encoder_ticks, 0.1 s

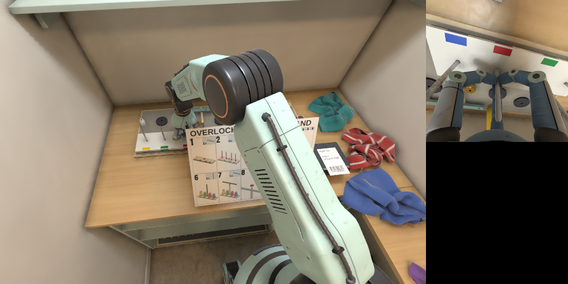R joints -24 49 78 -3 45 -47, 562 252 57, 7 3 -100, 30 95 5, 3, tips 0 -9 130, 9 5 131, -7 4 132. Torso joints 315. Base. Camera 39 200 707, 58 -7 -81, -12 -99 0
1777,2607,2933,2019,2557,1513,3,0,-9,130,9,5,131,-7,4,132,315,0,0,2048

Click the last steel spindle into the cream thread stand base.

1778,2611,2929,2019,2559,1513,0,0,-8,129,7,3,130,-6,3,131,314,0,0,2048
